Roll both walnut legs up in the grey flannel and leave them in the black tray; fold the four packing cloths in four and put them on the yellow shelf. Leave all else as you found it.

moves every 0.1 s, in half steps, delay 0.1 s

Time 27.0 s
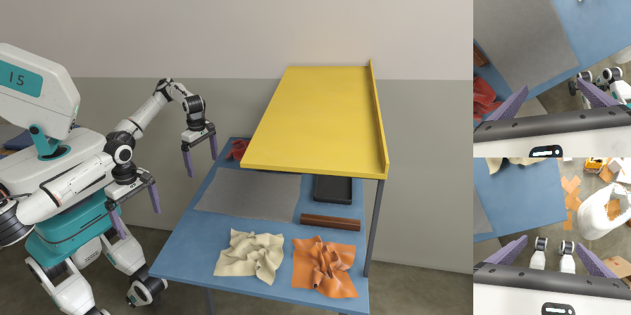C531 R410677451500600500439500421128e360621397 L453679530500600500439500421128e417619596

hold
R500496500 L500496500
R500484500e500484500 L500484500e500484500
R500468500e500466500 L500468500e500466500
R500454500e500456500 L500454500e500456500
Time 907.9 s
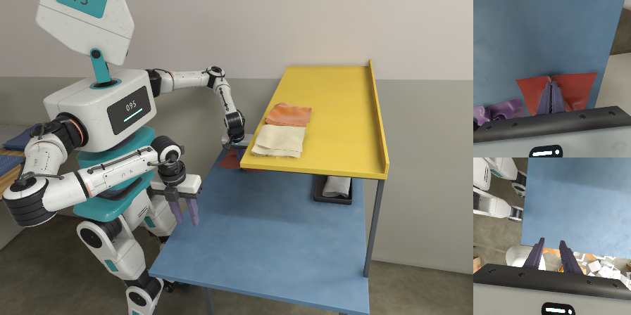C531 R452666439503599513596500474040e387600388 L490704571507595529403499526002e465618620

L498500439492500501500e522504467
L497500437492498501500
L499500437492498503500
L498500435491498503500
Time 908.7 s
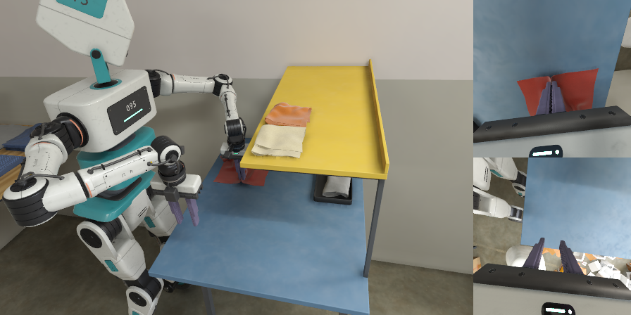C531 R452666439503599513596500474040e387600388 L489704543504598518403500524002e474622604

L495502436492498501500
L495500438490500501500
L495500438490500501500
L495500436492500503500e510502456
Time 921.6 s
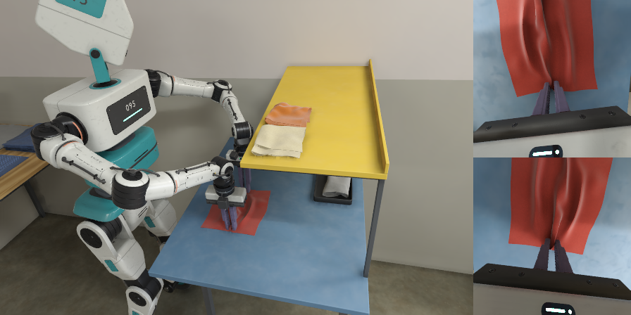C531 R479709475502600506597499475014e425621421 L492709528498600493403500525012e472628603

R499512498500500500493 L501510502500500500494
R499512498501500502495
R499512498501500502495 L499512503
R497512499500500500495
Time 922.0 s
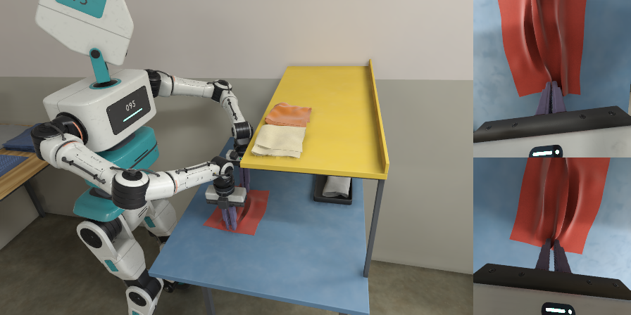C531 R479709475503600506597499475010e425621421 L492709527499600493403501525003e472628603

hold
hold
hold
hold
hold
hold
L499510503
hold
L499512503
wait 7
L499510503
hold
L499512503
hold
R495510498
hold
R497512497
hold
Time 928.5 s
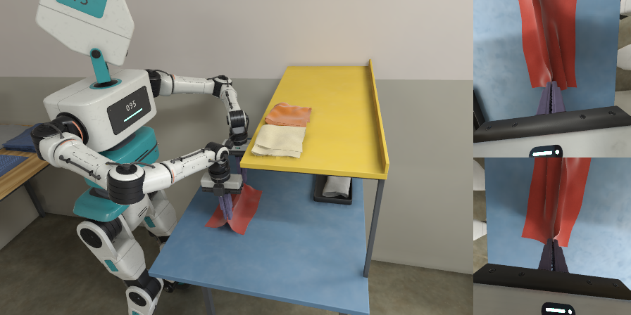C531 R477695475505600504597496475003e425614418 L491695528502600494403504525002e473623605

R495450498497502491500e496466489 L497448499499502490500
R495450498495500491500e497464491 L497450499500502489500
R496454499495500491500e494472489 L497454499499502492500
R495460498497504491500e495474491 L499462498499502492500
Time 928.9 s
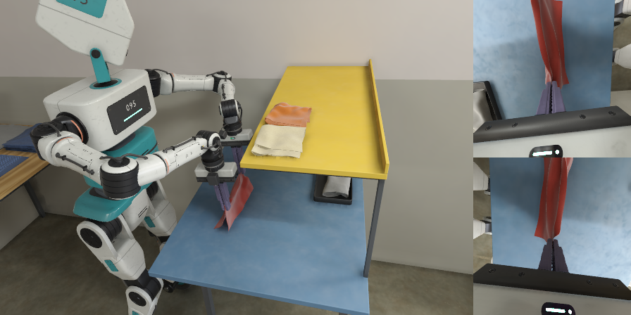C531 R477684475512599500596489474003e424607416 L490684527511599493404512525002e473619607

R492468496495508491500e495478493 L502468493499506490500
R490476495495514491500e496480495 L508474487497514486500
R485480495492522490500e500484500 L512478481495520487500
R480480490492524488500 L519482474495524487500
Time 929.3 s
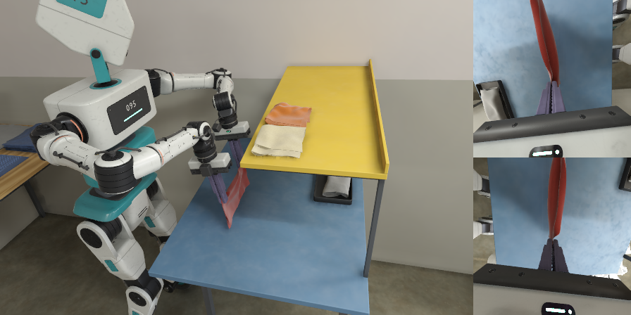C531 R475677474519598496593481469003e422602414 L491677526518598491407520530002e474616607

R477482489492524488500 L522484467495524487500
R476486485490526489500 L525486462495524485500
R478488486490526489500 L529486460495524485500
R482490485492524490500 L528488458493524486500
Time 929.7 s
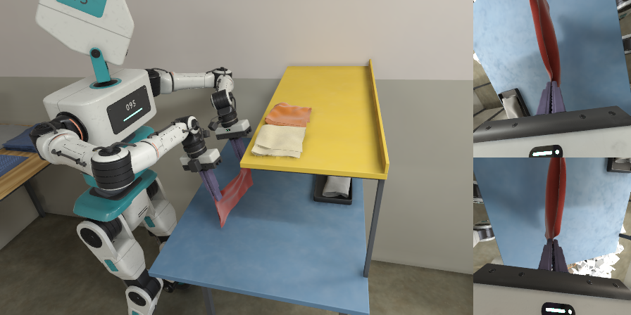C531 R471673472526596487585471456003e422599414 L494674520524596485415529544002e475615605

R485492482492524490500 L528492458493524487500
R490496482490522491500 L526496459493522487500
R494498483490520491500 L522498460492520488500
R497500480491518493500 L522500460490516491500
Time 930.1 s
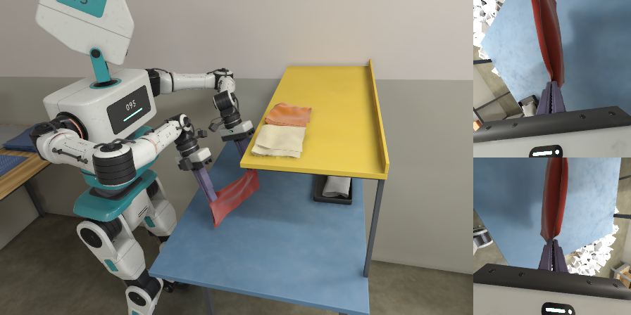C531 R467671469530592476573461443003e423598415 L501671511530592476427539557002e476616602

R497500480491516493500 L520500459491516493500
R498500482491516493500 L522500459490516491500
R498502482491516493500 L522500459490516491500
R499504479489518493500 L522502459491516493500
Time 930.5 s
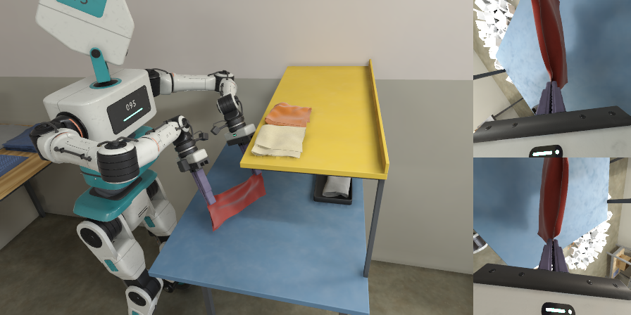C531 R466671464532588464561452437003e425598417 L506671501532588465439548563002e476618600

R501504478491518493500e509496514 L521504457491516493500
R501506478491516493500e507494513 L522506454488516491500
R503508478491514493500e507492514 L520508455488516491500e504506486
R503508480492514494500e508488516 L519508457491516493500
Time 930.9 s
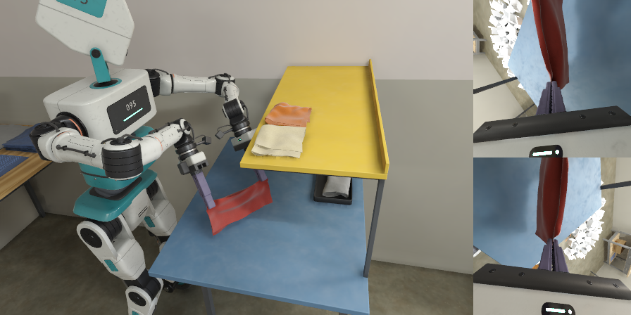C531 R466672460532583454549444433003e426598420 L510672492532583455450556566002e477620596

R506506481492514494500e510490518 L518504462493514492500
R505508485494510496500e507496513 L512510473494510496500
R505506490497506497500 L510504480494506496500
hold
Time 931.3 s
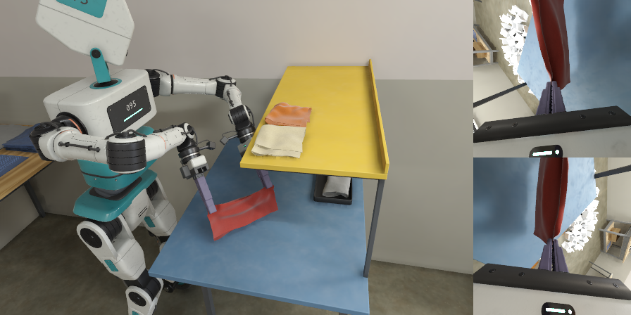C531 R468674456531579447540438432003e428596423 L514674483531579447460561568002e478621593

hold
L500500500
hold
hold
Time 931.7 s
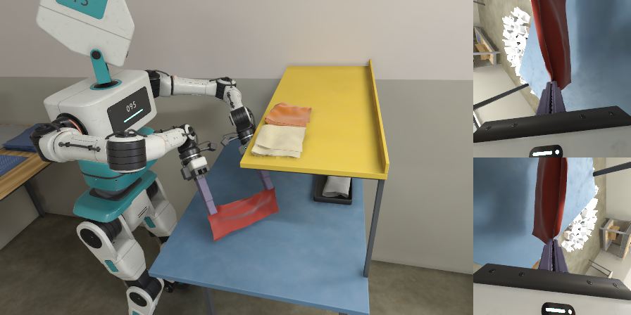C531 R468674455530578446539438432003e428596423 L515674482531578445461563567002e478622592

hold
hold
hold
hold
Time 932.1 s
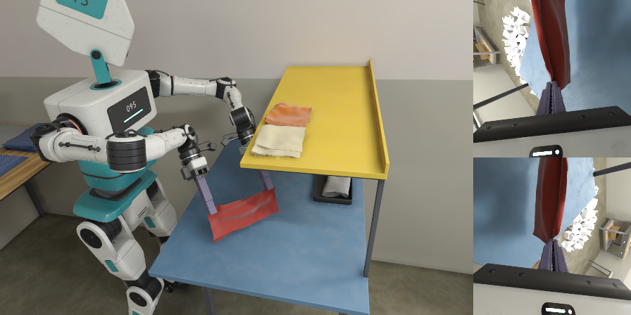C531 R468674455530578446539438432003e428596423 L515674482531578446461563567002e478622592

hold
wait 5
R500508500 L500508500502500499500
R501516502 L500514500
R499520504502502499500 L498520501503500501500
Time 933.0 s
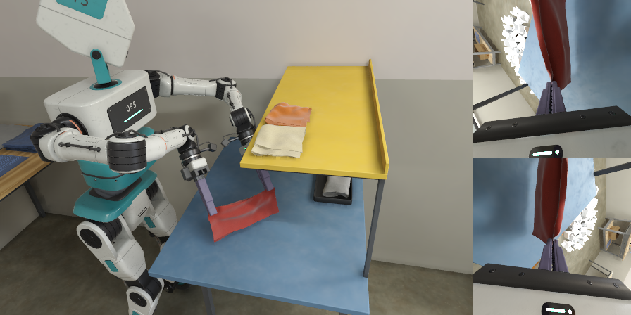C531 R468675455530578446539438432003e428596424 L515675482531578446461562568002e478622592

R497520510 L495522504503502501500
R491520518503500501500 L490520514505502502500
R486516528505498502500 L486518526505500502500
R481514536507500502500 L481514536505500502500
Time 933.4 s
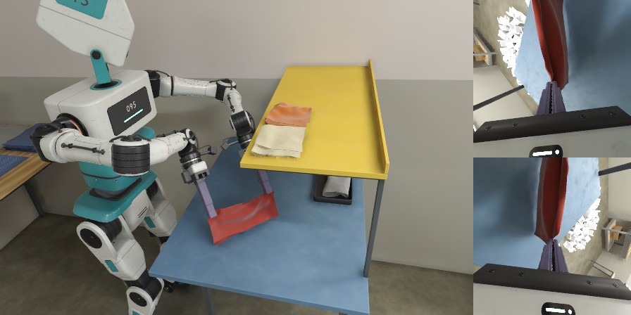C531 R467680458530580447539439431003e429599425 L513680484530580448460560570002e478623592

R476514540505500502500 L477514542505500502500
R475514543506500504500 L475514543506500504500
R475514543506500504500 L475516545506500504500
R475518543508500504500 L475518543508500504500
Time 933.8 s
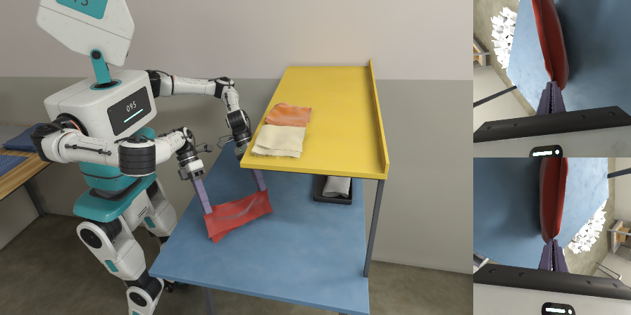C531 R462683467528583451541444428003e431603429 L508683493528583451459556572002e476624599

R477520542508500504500 L477520542508500504500
R477526538506500504500 L479526537506500504500
R480532534503500503500 L480534534505502502500
R483538531505500502500 L481538532505502502500
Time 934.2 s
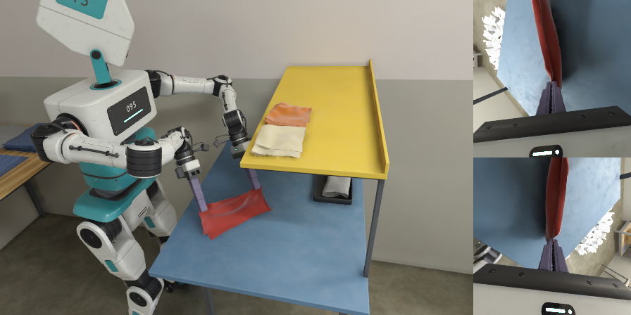C531 R456688475526585455542448426003e433607434 L503688502526586455457552574002e473624605

R483540529 L483538529503500503500
R482540527505500502500e504522524 L485540529503500503500
R485538529 L485540529504500501500
R486538528504500501500 L485538529504500501500
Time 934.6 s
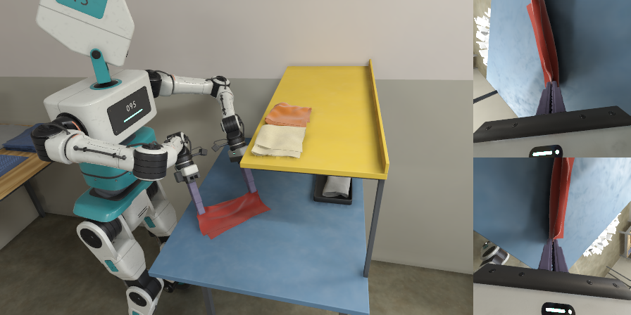C531 R453696482524587457543451424003e435613439 L500696508524587457457549576002e470625610

R486536526503500503500 L486536526503500503500
R486530522503500503500 L486528522
R488522521 L488522519503500501500
R491516516 L491518516
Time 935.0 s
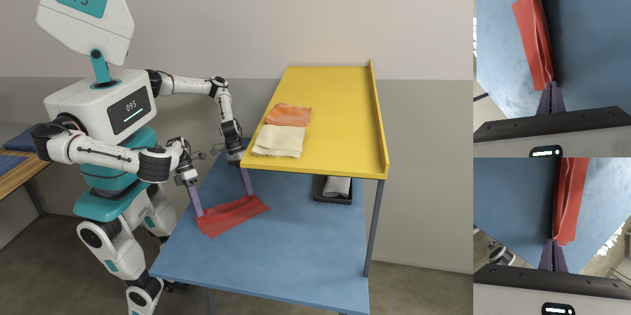C531 R450704487523588459544453423003e435618444 L496703514523588459456547577002e467627613

R492512513 L494512513
R494508508 L495508510
R498504505 L496504506
L499502503
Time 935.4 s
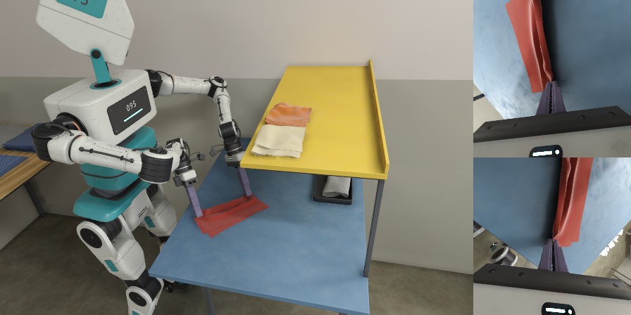C531 R449706490523588459543453423003e435621447 L495706516523589460456546577002e466627615

hold
hold
hold
R498496501 L500490500
R498492501 L500480500
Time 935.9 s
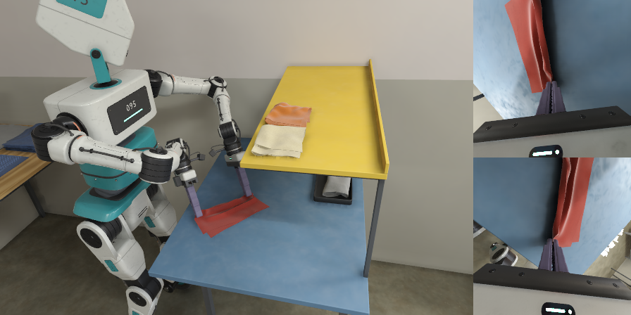C531 R448706490523588459544453423003e435621447 L495706517523589460456546577002e466628615

R500490500500498500500 L499474503500498500500
R500488500 L499472503
R498488501 L499472503499498498500
R499490503500498500500 L498478505
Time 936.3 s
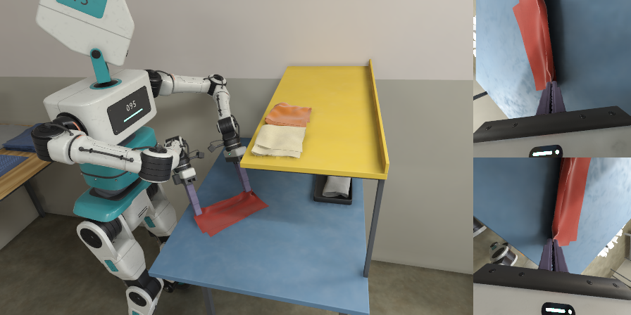C531 R448703490523588459544453424003e435620447 L495700517524588460455547576002e466626616

R499496503500496500500 L496488508500498500500
R499500504500496500500 L495498510500496500500
R498504505500494500500 L492510513500494500500
R496506506500492500500 L490518518500492500500
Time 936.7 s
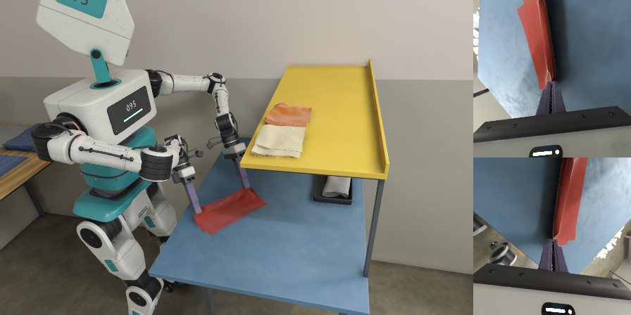C531 R448703491525588460546453425003e435619447 L494698519525588460454547575002e465624618

R496508508500492500500 L490522520500492500500
R498508507500494500500 L490522520500494500500
R498508507500494500500 L491520518500494500500
R498506507 L493516515
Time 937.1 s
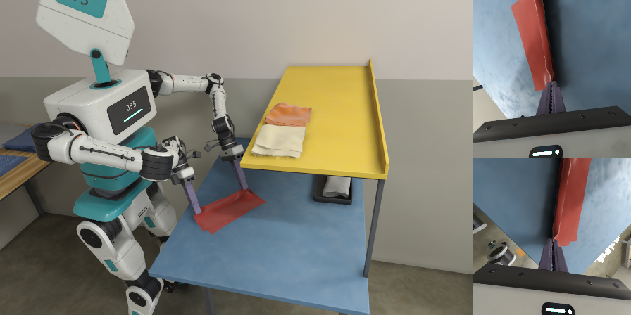C531 R447704492527588461550453428003e435620448 L492703523527588461450547572002e462625621

R498506505502496499500 L494512513500496500500
R497504503500496500500 L495510510
R499504503 L496508508500498500500
R501502502500498500500 L498504505500498500500
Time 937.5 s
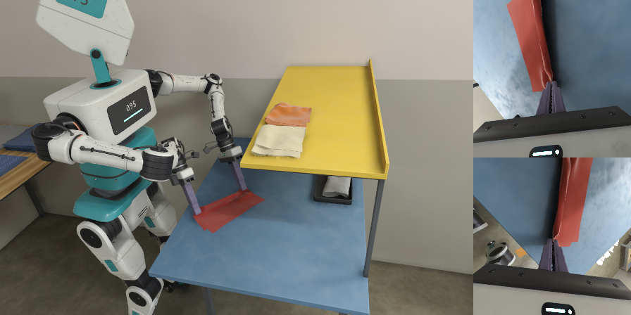C531 R447705494528588462552453429003e435620448 L490705525528588462448547571002e460626623

L499502503
hold
hold
L500498500497500497500
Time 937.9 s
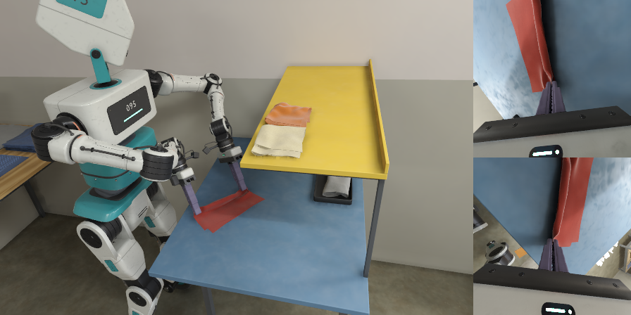C531 R447706494529588463553453429003e435621449 L490706526528588462447548570002e460626623

L500496500494498494500
L500496500488498491500
L503496501485500488500
L501494502483500487500
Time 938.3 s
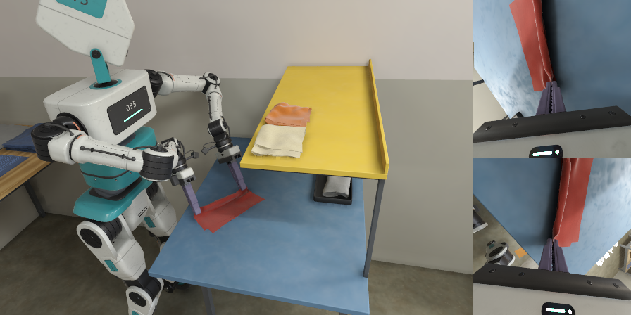C531 R447706494529588463553453429003e435621449 L490705526533584457449554567002e458626625

L501494502480498486500
L501496502480498484500
L501500502480500484500
L501502502482500485500
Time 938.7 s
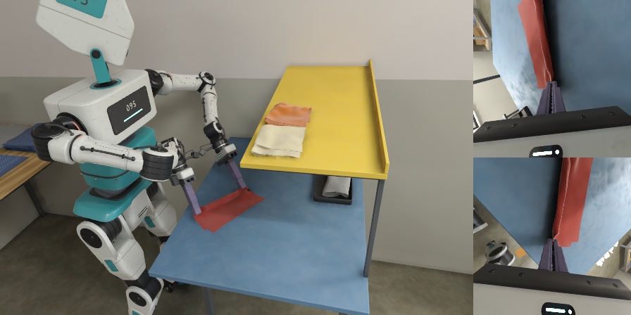C531 R447706494529588463553453429003e435621449 L490704526542573446456569558002e452626631

L501504502485500488500
L501502502488498491500
L501502502492498494500
L500502500494500496500
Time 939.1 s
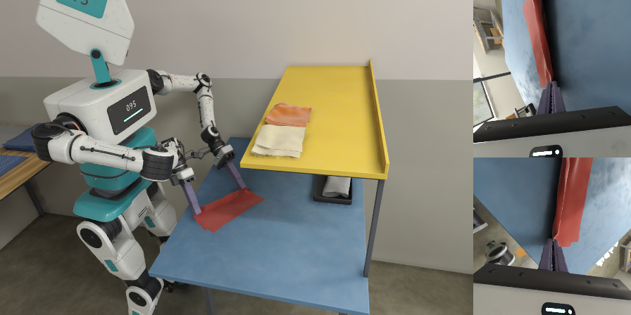C531 R447706494529588463553453429003e435621449 L490705527547564439461577551002e447628634

hold
L500500500
hold
L500500500503500501500
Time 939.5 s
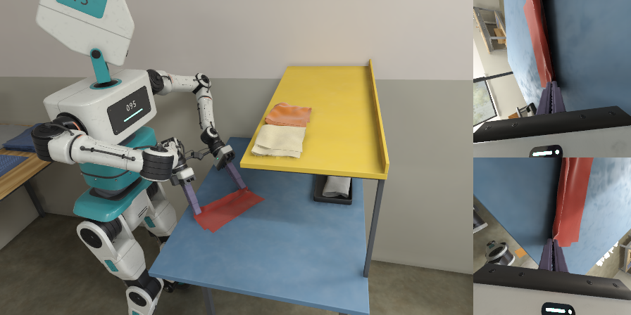C531 R447706494529588463553453429003e435621449 L490705527548562438462579549002e445629634

L500496500505500502500
L502492499508500506500
L502488499512500509500
L500484500517500511500
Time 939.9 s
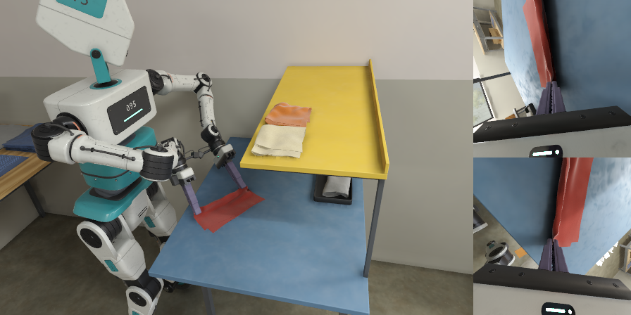C531 R447706494529588463553453429003e435621449 L490704527546566441460575552002e447628634

L500480500518500515500
L500480500518502515500
L499482498517502513500e529482481
L497484499515500512500
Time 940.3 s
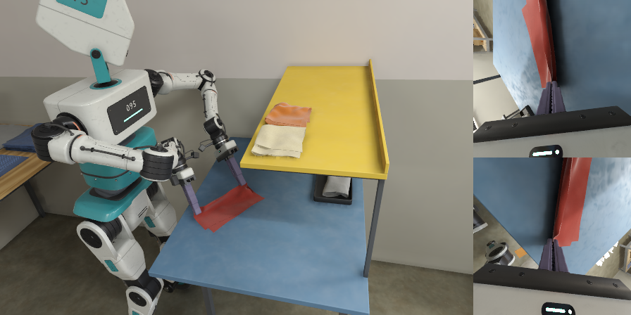C531 R447706494529588463553453429003e435621449 L490700527540576449454565560002e452624631

L498488501512500509500
L500492500508500506500
R498500501 L500494500
hold
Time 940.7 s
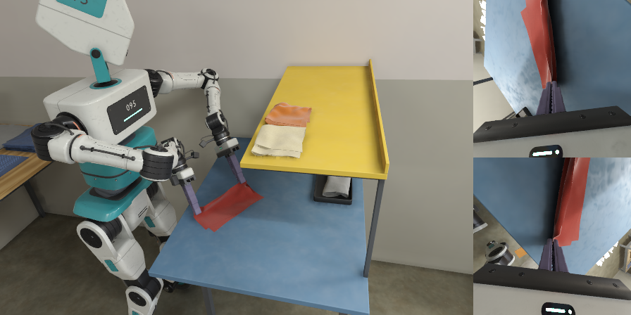C531 R447706494529588463553453429003e435620449 L490697526534583456450556566002e456622628

hold
hold
R501494497 L503496497
R501486496500502500500 L504490494503502501500
R502480493498502501500 L507484491
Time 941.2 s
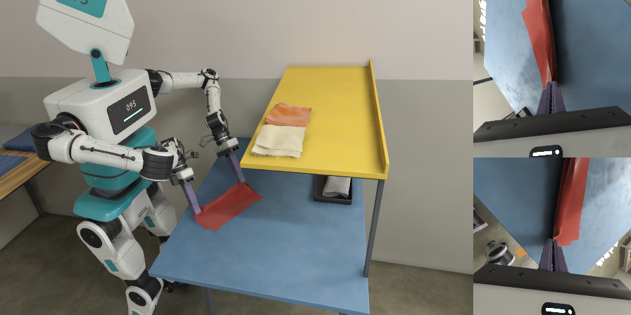C531 R447705494529588463553453429003e435620449 L490697526534583456450556566002e457622628

R504474492498502501500 L509482488503502503500
R505470490497504499500 L510478486503504503500
R506468487497504499500 L510476482503504503500
R505466485497504499500 L510476482505502502500
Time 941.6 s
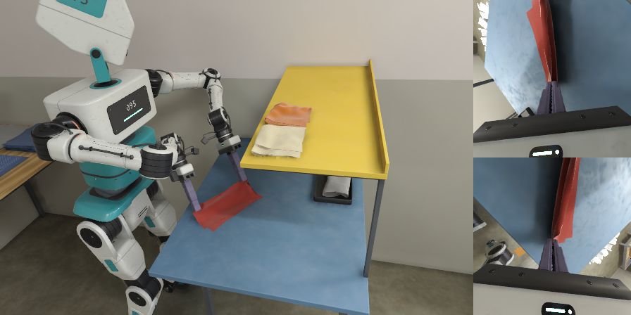C531 R448700492528588461551452429003e436617447 L492693524531585457450553568002e459621626

R507466485e502472489 L512474479505504502500
R509464482497504499500e504456494 L514472478
R509464482e504446492 L514472478503504501500
R509462482498504501500e500456489 L513472476
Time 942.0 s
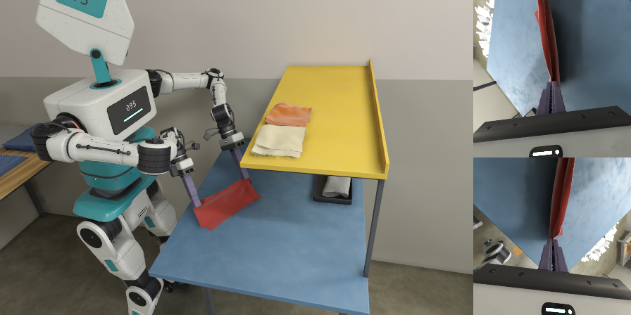C531 R449692488528587459549450428003e436611445 L494687519529586458451550571002e464620621

R510460480e497466480 L514470472500504500500
R511458477500504500500 L515468471
R513458476500504500500e493456479 L517468471500504500500
R514462474500504500500e492446482 L519472468500504500500
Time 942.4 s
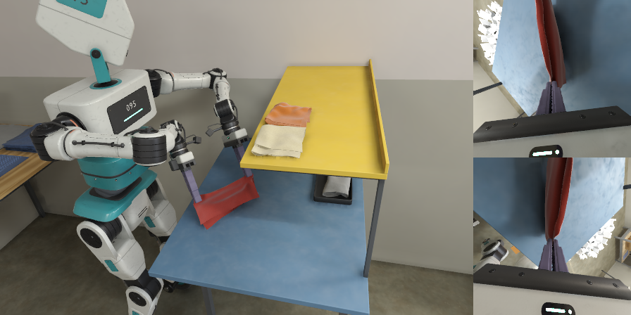C531 R451683484527587458547450427003e436602441 L497680514527587458453550573002e468619616

R516466473498504501500e491456480 L519474468
R515474471498504501500 L520480466499504498500
R517480469497504499500 L522486465497504497500
R518482466495504498500 L523488462495502498500
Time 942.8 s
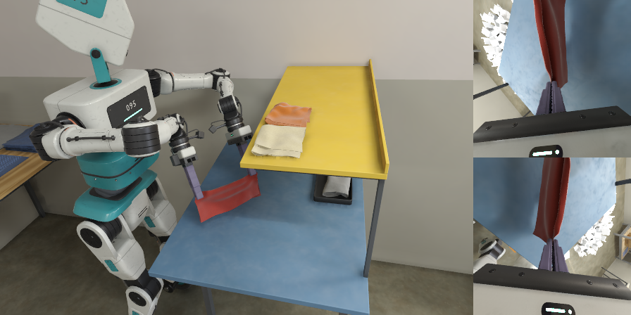C531 R455676478526586457545450426003e434593436 L501675507526587457455550574002e472618610

R519484464494504496500 L524488460494502496500
R518488462494502496500 L524490460494504496500
R518492462492502496500 L524494460494502496500
R521496463492502496500 L523496462492500496500
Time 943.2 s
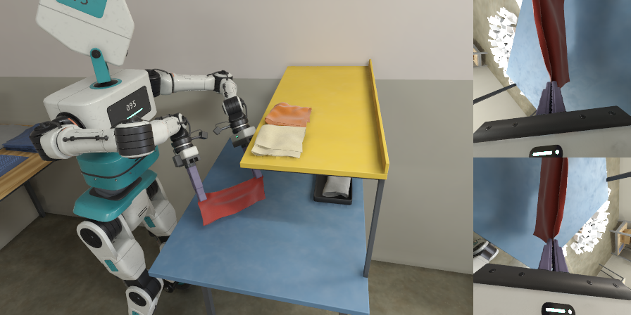C531 R459673471527584453542446427003e432591432 L506673498527584453458554573002e475618603

R519498464492502496500 L522498465492500494500
R517500464492500496500 L522500465492502494500
R518502466492500494500 L520502467492500494500
R517504471492500496500 L517504471492500494500e505504483
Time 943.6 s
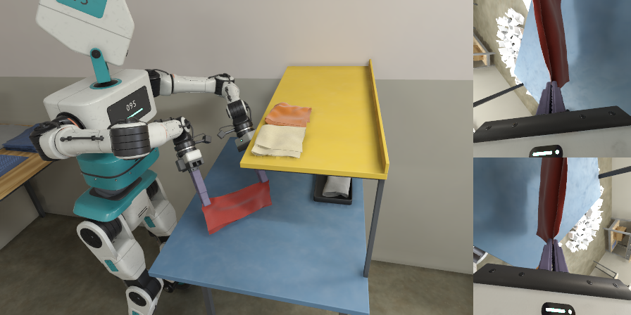C531 R462672464528581449540442429003e430590429 L510672491529581449460558570002e476620598

R514504474492500496500 L515506476494500496500
R510504480 L510504482497500497500
R508504487497500497500 L509504488497500497500
L504502494
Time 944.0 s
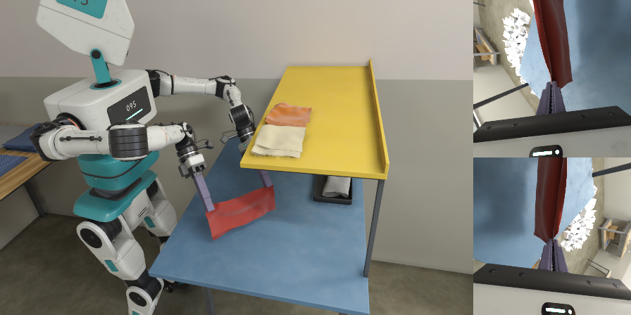C531 R466673457531577445539437433003e429590427 L514673484531578445462563568002e477621595

hold
hold
R499500498
hold
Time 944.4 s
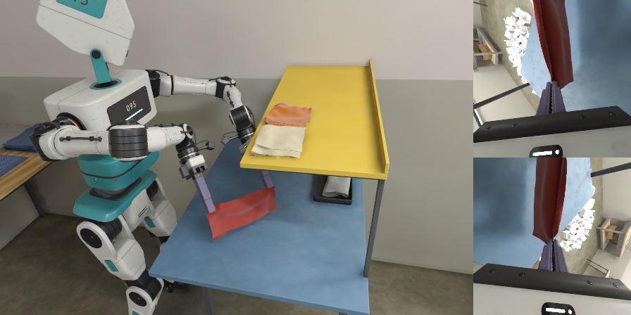C531 R467673456532577444538436433003e429591427 L515673483532577444462564567002e477622594

hold
hold
hold
hold
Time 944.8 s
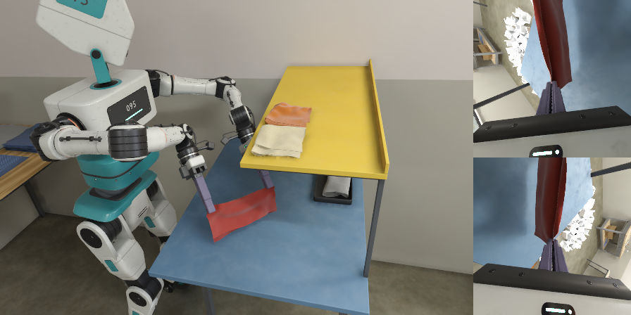C531 R467673456532577444538436433003e429591427 L515673483531577444462564567002e477622594

hold
hold
hold
hold
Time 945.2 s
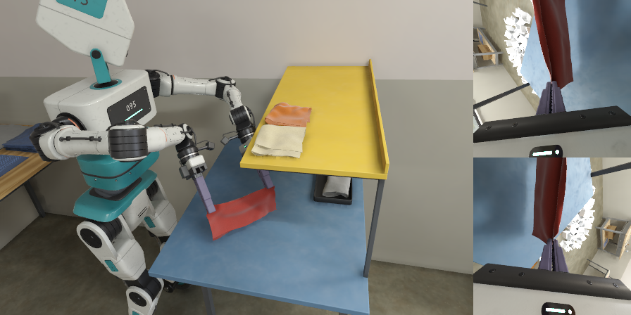C531 R467673456532577444538436433003e429591427 L515673483531577444462564567002e477622594

hold
hold
hold
hold
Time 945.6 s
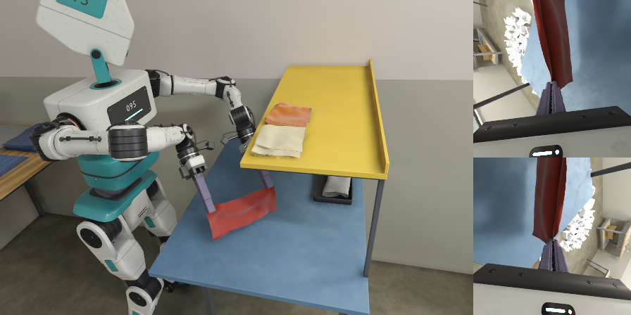C531 R467673456532577444538436433003e429591427 L515673483532577444462564567002e477622594

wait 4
R500506500 L500508500
R500514500e503504501 L500514500
R500522500501500502500e503506503 L500520500
R499524503503500503500e503510501 L499522503503498501500
R493522509505502502500 L495524510505498502500
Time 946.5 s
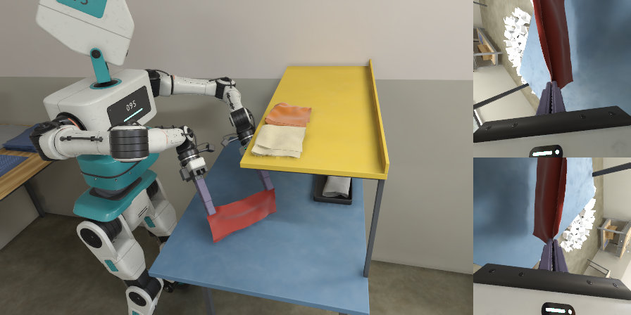C531 R467676456532577445538436433003e430592428 L515676483531577444462564567002e477623594

R489518517506502504500 L490520518508500504500
R483516529508500506500 L483518531508500504500
R478516540508498504500 L478514540508500504500
R475516543508500504500 L475516545508500506500
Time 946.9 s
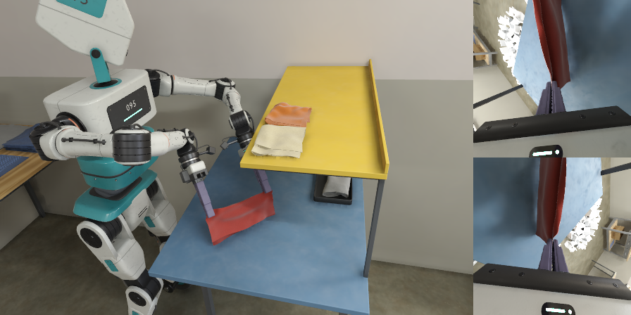C531 R465680459529580447539440431003e431594428 L513680486530580448460560569002e476623596

R475518543508500506500 L477518542508500506500
R476520540508500506500 L478520540508500504500
R476522540506500504500 L478522540508500504500
R479526537505500502500 L480526539
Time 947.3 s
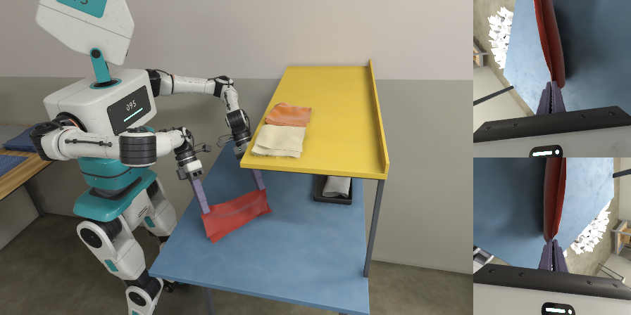C531 R459684469526584453542446427003e433598432 L507684496527584453458555573002e474623602

R481530536 L481530536505500502500
R480532534503500503500e511518530 L480532534
R480532533503500503500 L480532534504500501500
R480530533 L482532534503500501500
